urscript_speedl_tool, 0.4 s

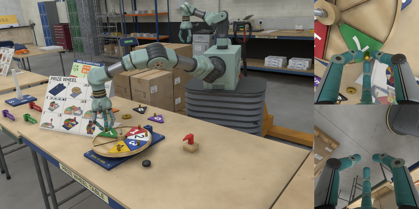R 214 274 2115, 0 100 0, -52 0 -85, 30, tips 0 -23 147, 20 12 147, -20 12 147. L -275 521 1135, 5 100 -2, -80 3 -60, 21, tips 0 20 146, 16 -8 146, -16 -9 146. Base. Camera 1404, -2 35 94, 100 6 0

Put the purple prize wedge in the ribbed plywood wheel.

speedl(in_tool([-0.001, 0.001, 0.000, 0.00, 0.00, 0.00]), a=5) # right
rq_move(200) # right
set_thumb([0.000, 0.000, 0.000]) # right
set_index([0.000, 0.000, 0.000]) # right
set_middle([0.000, 0.000, 0.000]) # right
speedl(in_tool([0.015, -0.096, -0.067, 0.01, -0.04, 0.10]), a=5) # left
rq_move(202) # left
set_thumb([0.000, -0.002, 0.003]) # left
set_index([0.000, 0.000, 0.000]) # left
set_middle([-0.001, -0.001, 0.002]) # left
set_base([0.000, 0.000, 0.000])
